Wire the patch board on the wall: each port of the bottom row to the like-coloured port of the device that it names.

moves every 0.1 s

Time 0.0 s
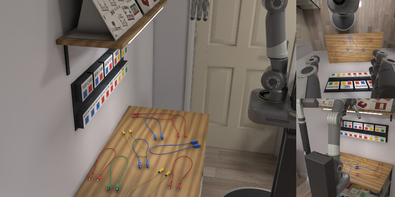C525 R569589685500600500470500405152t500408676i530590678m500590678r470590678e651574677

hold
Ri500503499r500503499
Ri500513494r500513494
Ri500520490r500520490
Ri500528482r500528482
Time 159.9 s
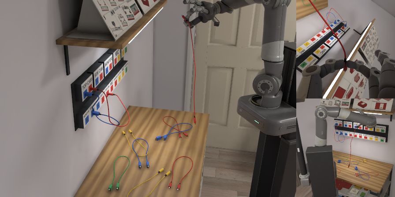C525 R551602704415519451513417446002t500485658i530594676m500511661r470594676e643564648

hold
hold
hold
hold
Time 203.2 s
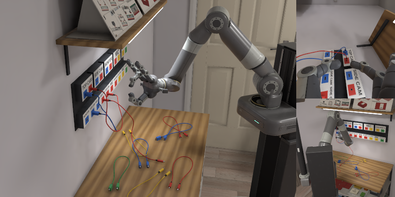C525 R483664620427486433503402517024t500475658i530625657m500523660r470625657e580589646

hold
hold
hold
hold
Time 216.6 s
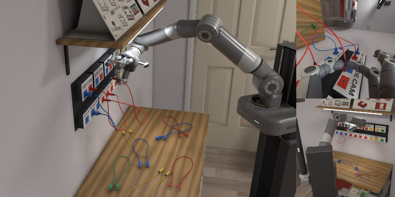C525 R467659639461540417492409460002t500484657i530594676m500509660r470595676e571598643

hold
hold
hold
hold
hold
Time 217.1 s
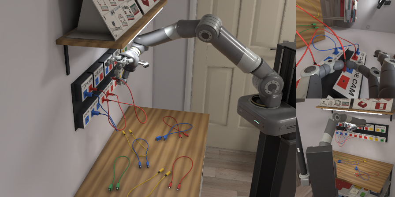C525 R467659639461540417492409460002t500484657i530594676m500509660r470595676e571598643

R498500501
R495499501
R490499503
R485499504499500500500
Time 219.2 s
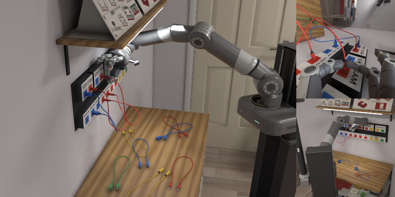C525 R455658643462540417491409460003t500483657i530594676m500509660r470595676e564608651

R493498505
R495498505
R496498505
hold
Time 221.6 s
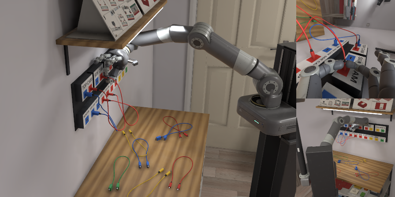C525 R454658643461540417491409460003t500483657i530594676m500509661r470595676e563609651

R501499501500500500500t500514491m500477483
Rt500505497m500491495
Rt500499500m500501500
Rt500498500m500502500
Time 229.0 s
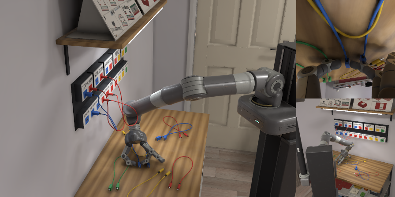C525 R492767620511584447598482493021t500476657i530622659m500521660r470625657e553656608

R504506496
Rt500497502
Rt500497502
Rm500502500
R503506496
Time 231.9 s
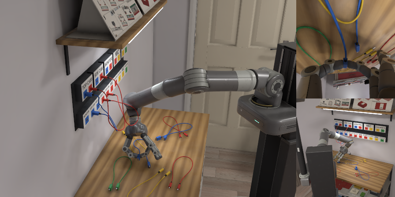C525 R493755618512584447598481493006t500483657i530600675m500512660r470595677e555647606

hold
Ri500498501r500501499
hold
R501500500
R504499501r500499500
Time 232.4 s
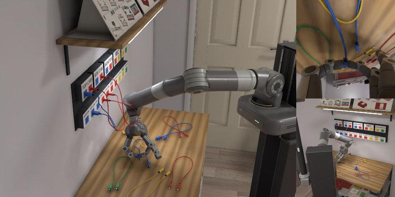C525 R494755618512584447598481493006t500483657i530597676m500512660r470596676e555647606

R508497502
R518491503
R527484505499501501500
R528474509496503502500e510474493
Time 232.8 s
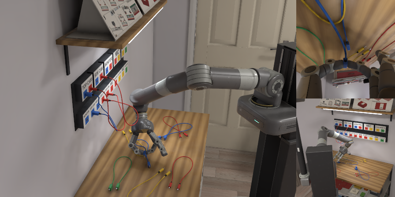C525 R502749620510583446598483492006t500483657i530597676m500512660r470594676e557641603

R525465511493505502500t500510495m500483490
R519455513489508503500t500511494m500480487
R512447514486510504500t500513493m500477485
R510444516485511504500t500515492m500474483e508456531
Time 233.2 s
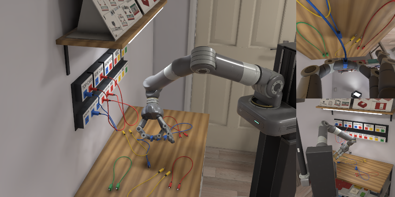C525 R509729626497573432597486481005t500484657i530597676m500512660r470595676e561624608

R509444515484511504500t500517490m500472480e510458533
R508444514484510504500t500519489m500470478e513460536
R507444514484509504500e516462537
R505445513484509504500e518465535
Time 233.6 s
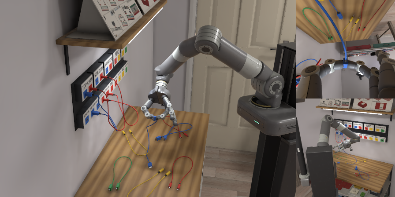C525 R512704631480555419594487469005t500484657i530596676m500512660r470595676e567606622

R502447510485508503500e519468532
R497449507486507503500e519472527
R492450505487507503500
R489452503488506503500
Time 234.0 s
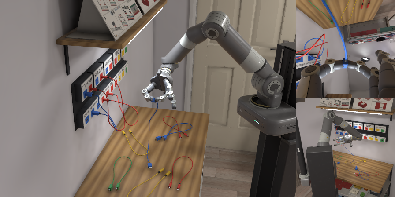C525 R510681634468537413590484460005t500484657i530596676m500512660r470595676e576593633

R488453502489505502500
R487453501490505502500
R487453500490505503500
R487453500489505503500e517487509
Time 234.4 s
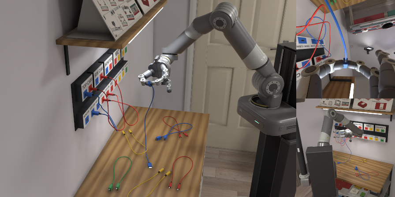C525 R505660634461523411588481456005t500484657i530596676m500512660r470595676e585584639

R487453501489505503500e516489507
R486454501489505503500e516489507
R487455501489505503500e515490507
R488460504491505502500e512492506
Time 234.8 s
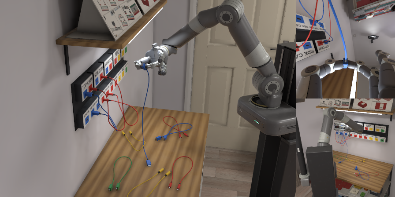C525 R498639635453507412585477453005t500484657i530596676m500512660r470595676e592580642

R489466506493503502500
R490474509495502502500
R491483513496501501500
R492488516t500517490i500499500m500471479r500499500
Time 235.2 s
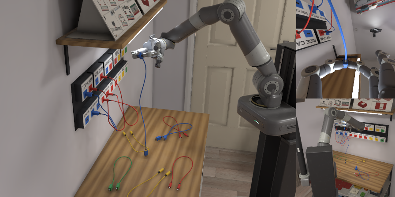C525 R494629639451501413584475453005t500484657i530596676m500512660r470595676e594578645

R492491517t500514492i500497501m500475484r500496501
R493492518t500510495i500495502m500480488r500493503
R493493517500501500500t500508496m500484491r500496502
R493493517r500500501
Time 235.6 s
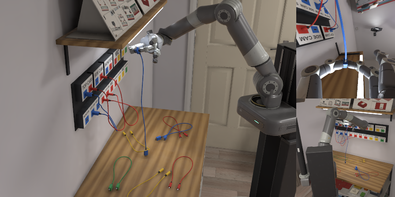C525 R491626647451501413584475452005t500484657i530592678m500512660r470589678e592580650

R494493516i500500499r500503499
R495494513
R496496509i500502499r500503498
R497498505
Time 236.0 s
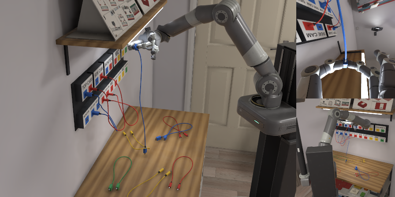C525 R489623652451501413584475452005t500483657i530593677m500512660r470593677e591582653

R499499503
R500499501
hold
hold
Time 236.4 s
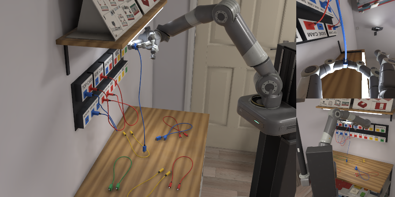C525 R489623653450500413584475452005t500483657i530594677m500512660r470594676e590582653

hold
hold
hold
hold
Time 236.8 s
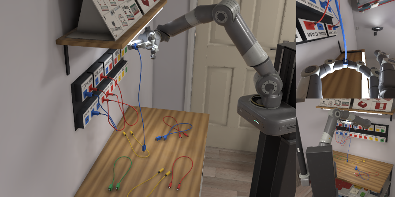C525 R489623653450500413584475452005t500483657i530594677m500512660r470594676e590582653

hold
hold
hold
hold
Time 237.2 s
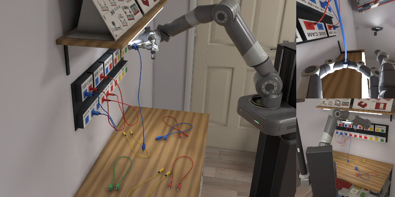C525 R489623653450500413584475452005t500483657i530594677m500512660r470594676e590582653

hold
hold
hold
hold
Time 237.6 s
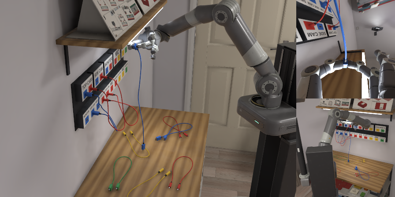C525 R489623653450500413584475452005t500483657i530594677m500512660r470594676e590582653

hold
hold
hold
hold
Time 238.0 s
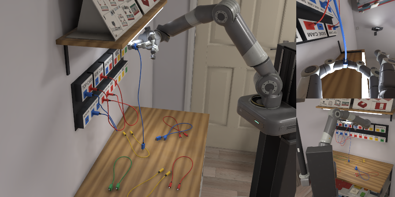C525 R489623653450500413584475452005t500483657i530594677m500512660r470594676e590582653

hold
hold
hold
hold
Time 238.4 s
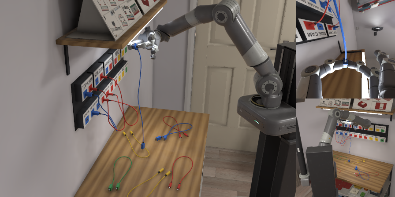C525 R489623653450500413584475452005t500483657i530594677m500512660r470594676e590582653

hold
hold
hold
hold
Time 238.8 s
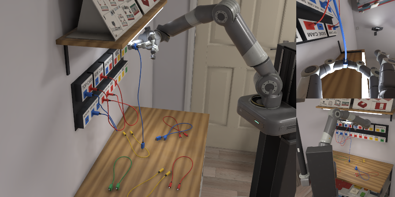C525 R489623653450500413584475452005t500483657i530594677m500512660r470594676e590582653

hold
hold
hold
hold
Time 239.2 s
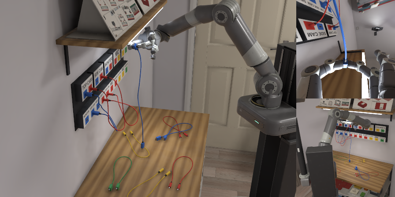C525 R489623653450500413584475452005t500483657i530594677m500512660r470594676e590582653

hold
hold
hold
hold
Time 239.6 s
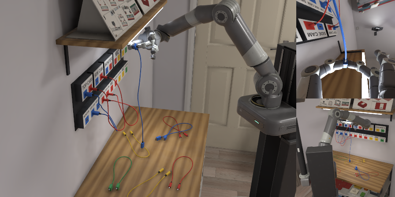C525 R489623653450500413584475452005t500483657i530594677m500512660r470594676e590582653

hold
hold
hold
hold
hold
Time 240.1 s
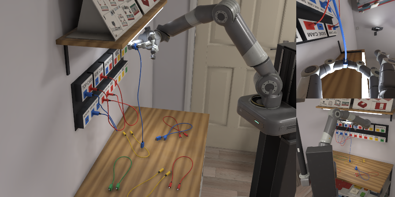C525 R489623653450500413584475452005t500483657i530594677m500512660r470594676e590582653

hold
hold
R502499498
R504497496
R509492491
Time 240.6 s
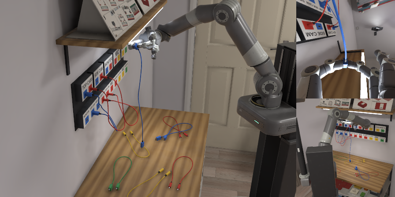C525 R490622652450500413584475452005t500483657i530594677m500512660r470594676e591581653

R514488486499500499500
R518489482496501495500
R521493479493502489500
R522498478489503483500t500509495i500501499m500482489r500501500e529484485
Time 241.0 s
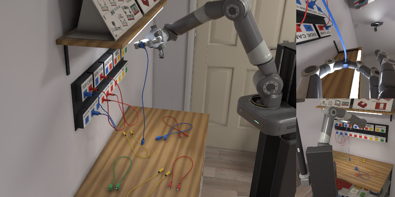C525 R498618643448499415579461452005t500483657i530594677m500512660r470594676e601575648

R524502477486504479500t500511494m500479487
R523505477485505478500t500513493m500477484
R523506478484505478500t500515492i500501500m500474482
R520508480483504478500t500517490m500472479
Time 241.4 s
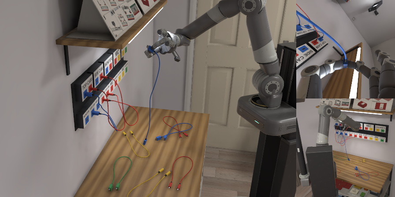C525 R508621634441497419557427461005t500484657i530595676m500512660r470595676e616569644

R515510483483503479500t500518489m500469477
R508514487483503480500
R501518492484504481500
R496522496484503482500
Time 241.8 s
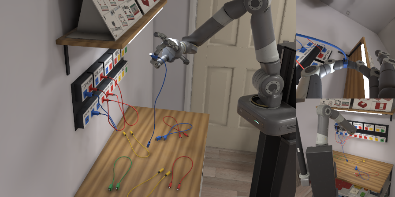C525 R510627629435495424530406481005t500484657i530595676m500512660r470595676e621567643

R492524498484503483500
R487527499486503485500
R486529498488502488500
R484533495491502491500
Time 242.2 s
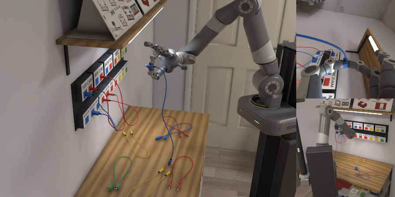C525 R505640628431494428509400500005t500484657i530595676m500512660r470595676e611570643

R482536493494502494500
R480538490497501497500t500516491i500498501m500473481r500498501e460520495
R478538489t500512493i500494502m500478485r500494502
R476536490t500509495m500483489
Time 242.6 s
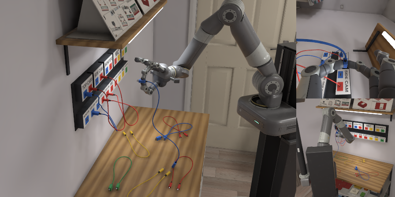C525 R495656623431494428504400505005t500484657i530592677m500512660r470592677e593579641

R474531493t500508496i500498501m500484490r500498501
R471523497t500510495i500502499m500481488r500502499
R467516500t500512493i500503499m500478485r500503499
R465509504t500514492i500503499m500476483r500503499
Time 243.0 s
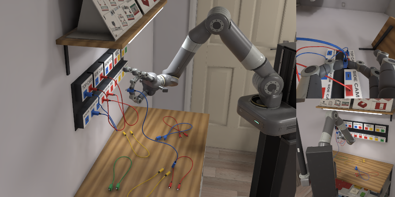C525 R482666622431493428505400505005t500483657i530592677m500512660r470592677e580589642

R463504507t500516491m500473481e482517499
R465501508t500518489m500471478e484516498
R469500507m500470477
R476499506t500519488
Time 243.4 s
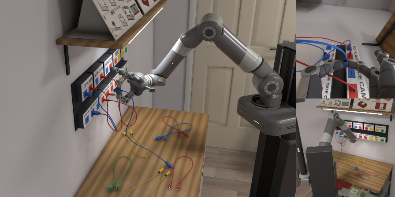C525 R467667625431494428504400504005t500484657i530594677m500512660r470594677e572597642

R483498505
R490498503t500518489m500471479
R495500501t500515492i500497501m500475484r500497501
Rt500511494i500494502m500480488r500494502
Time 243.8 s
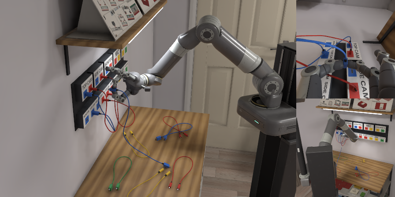C525 R463666626430494428504400504005t500484657i530594677m500512660r470594677e570599642

Rt500509496i500496502m500484491r500496502
Ri500499500r500499500
Ri500503499r500503499
hold
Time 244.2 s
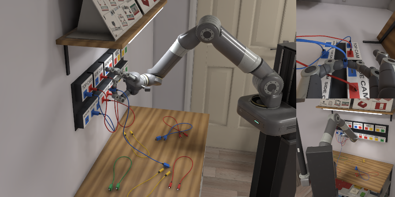C525 R463666626430494429505400504005t500483657i530590678m500512660r470590678e570599642

hold
R499498501i500502499r500502499
R497496501
R493493503
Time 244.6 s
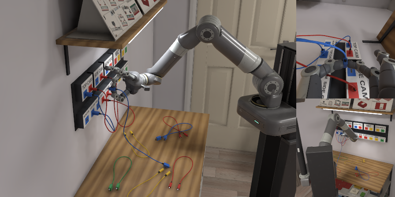C525 R462665627430494429505400504005t500483657i530593677m500512660r470593677e571599642

R489491504500500499500
R487489505
R488488504
R488488504501500500500
